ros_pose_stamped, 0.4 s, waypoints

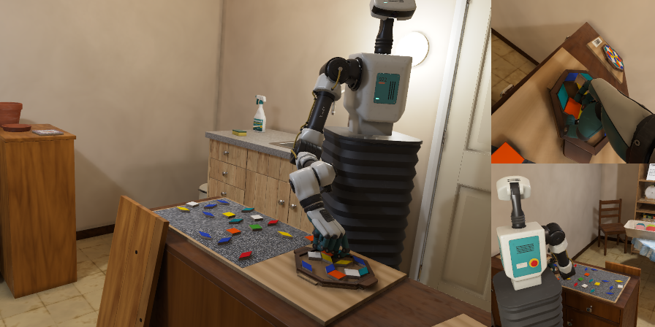R 484 -288 21, 0 0 -100, 78 62 0, 18, tips 17 24 107, 17 69 108, 6 45 63, -10 42 56, -22 41 51. Base. Camera 1486 -641 496, -97 10 -21, 8 99 7
pose: {position: {x: 0.4835, y: -0.2880, z: 0.0213}, orientation: {x: -0.436, y: -0.900, z: 0.000, w: 0.001}}
gripper: {position: 0.0183}
thumb: {thumb_x: 0.0169, thumb_y: 0.0236, thumb_z: 0.1066}
index: {index_x: 0.0169, index_y: 0.0689, index_z: 0.1082}
middle: {middle_x: 0.0062, middle_y: 0.0447, middle_z: 0.0628}
ring: {ring_x: -0.0100, ring_y: 0.0425, ring_z: 0.0561}
little: {little_x: -0.0218, little_y: 0.0414, little_z: 0.0513}
base: {forward: 0.0000, left: 0.0000, turn_left: 0.000}

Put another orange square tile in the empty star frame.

pose: {position: {x: 0.4830, y: -0.2883, z: 0.0314}, orientation: {x: -0.436, y: -0.900, z: 0.000, w: 0.001}}
gripper: {position: 0.0278}
thumb: {thumb_x: 0.0158, thumb_y: 0.0173, thumb_z: 0.1059}
index: {index_x: 0.0159, index_y: 0.0769, index_z: 0.1072}
middle: {middle_x: 0.0062, middle_y: 0.0437, middle_z: 0.0688}
ring: {ring_x: -0.0100, ring_y: 0.0395, ring_z: 0.0591}
little: {little_x: -0.0218, little_y: 0.0404, little_z: 0.0553}
base: {forward: -0.0002, left: 0.0000, turn_left: 0.000}
